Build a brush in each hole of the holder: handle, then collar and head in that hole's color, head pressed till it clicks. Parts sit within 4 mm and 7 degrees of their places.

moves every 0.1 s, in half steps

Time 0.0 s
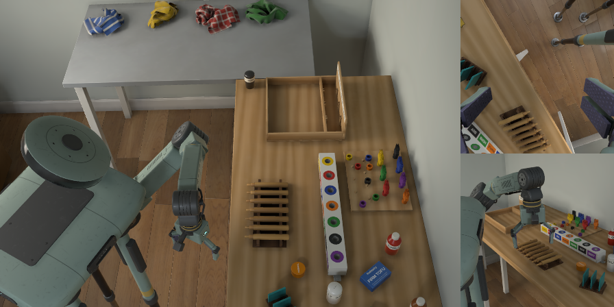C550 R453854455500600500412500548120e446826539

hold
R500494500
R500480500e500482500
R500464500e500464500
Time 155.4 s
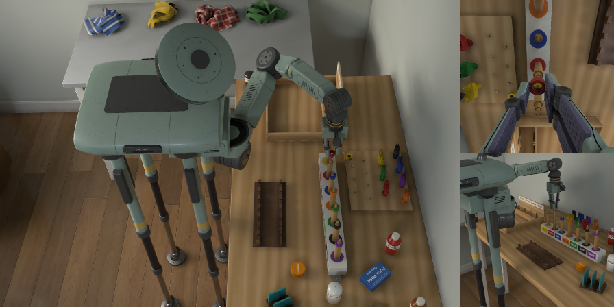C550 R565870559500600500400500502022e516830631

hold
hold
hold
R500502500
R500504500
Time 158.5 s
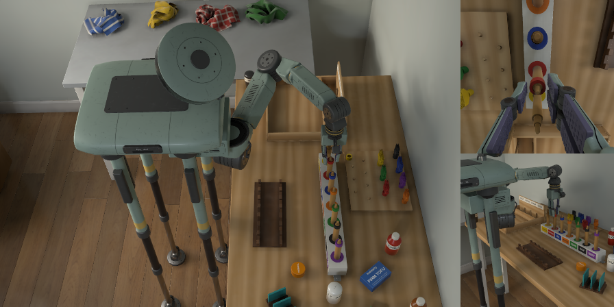C550 R565879559500600500400500502033e516834633

hold
R500494500
R500484500
R502466501
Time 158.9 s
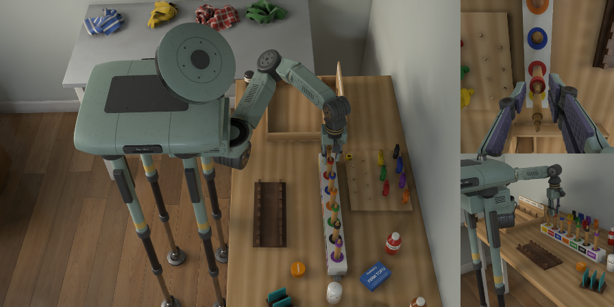C550 R565878559500600500400500502033e516834633

R506446506
R521450527
R544474555
R558504571
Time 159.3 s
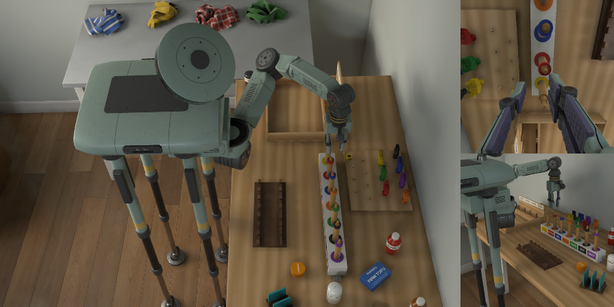C550 R568869563500600500400500502033e515832632

R559528572
R551552562
R540574550
R531586540
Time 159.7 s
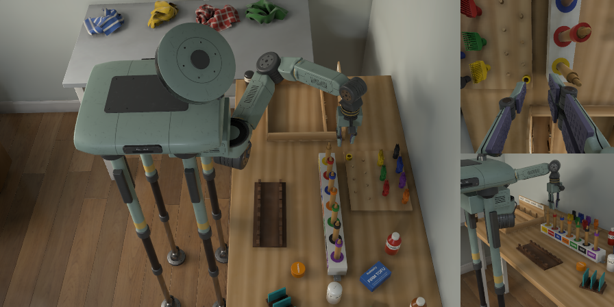C550 R581878578499600500400500502033e515840636

R529592537
R527586533
R523572528
R518556520
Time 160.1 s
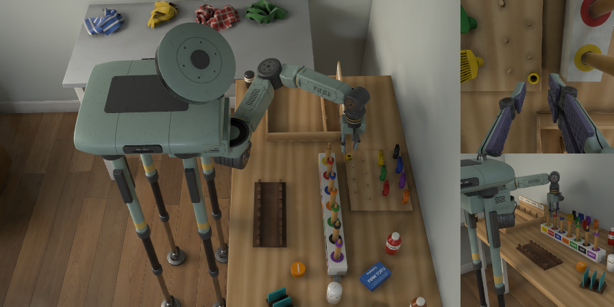C550 R587897586500600500400500502033e515850638

R512534512
R506516506
R501506503
hold
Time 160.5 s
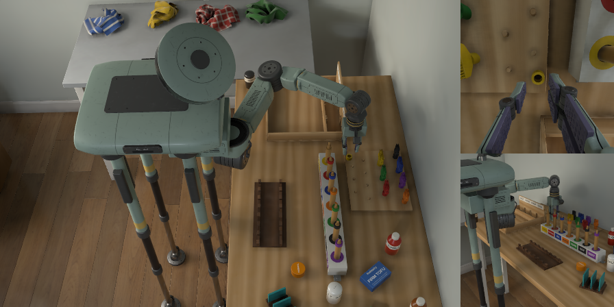C550 R588901587500600500400500502033e515852639

hold
R500500500
R498508499
R499518497
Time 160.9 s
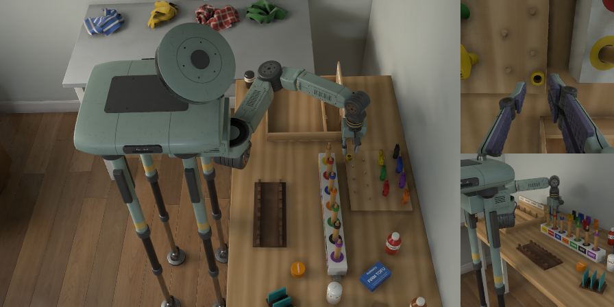C550 R588903587500600500400500502033e515852639

R499526497
R499532497
R498528499
R500522500500500500481
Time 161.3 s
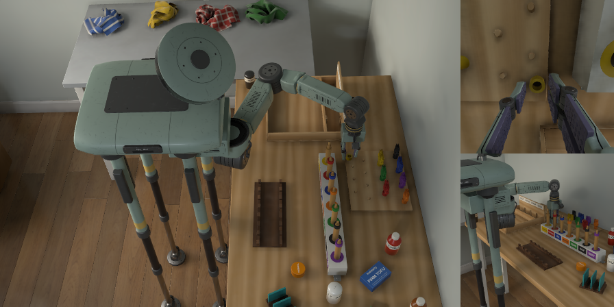C550 R588909587500600500400500502033e515855639

R500512500
hold
R500502500
hold
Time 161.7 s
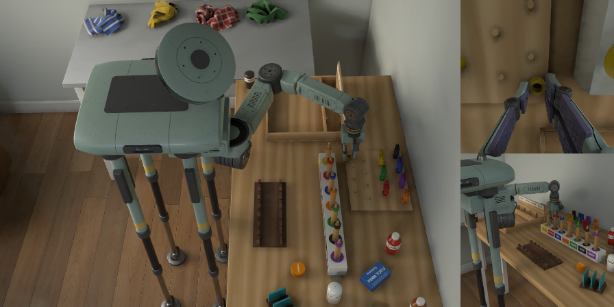C550 R588910587500600500400500502023e515856639

hold
hold
hold
R500490500
R500478500
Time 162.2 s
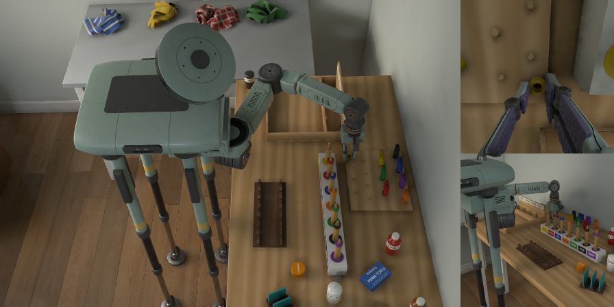C550 R588909587500600500400500502022e515856639

R500458500
R500438500
R500418500
R500404500
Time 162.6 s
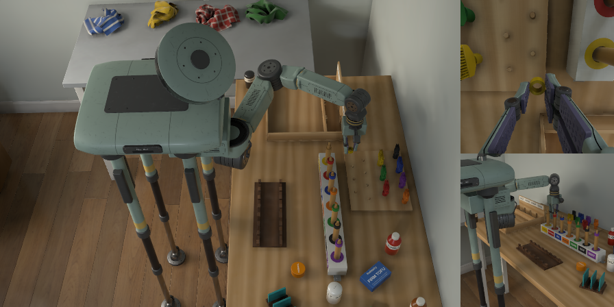C550 R588896587500600500400500502022e515849638

R498402499e492422483
R495402497e489418479
R480406487e486438484
R460422480e478458494
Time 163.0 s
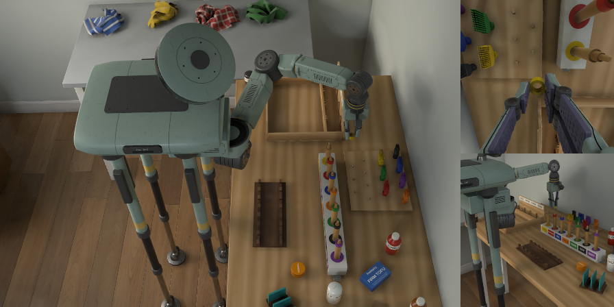C550 R587878586500600500400500502022e513835635

R436450470
R421478464
R423494462
R437502468
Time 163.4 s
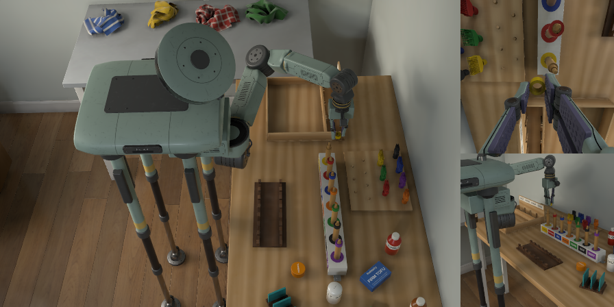C550 R571868578501600501400501502022e505830636

R460512480
R482516491
R495514497
R498506499
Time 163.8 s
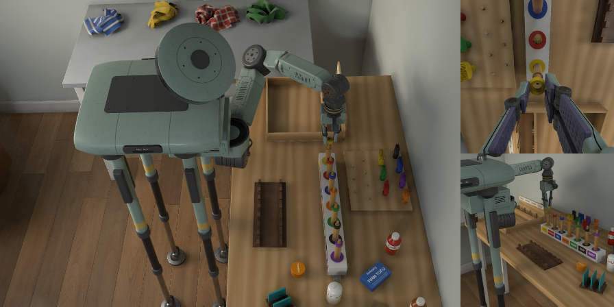C550 R565870576500600500400500502022e503830637

hold
hold
hold
R501504503
R501506503
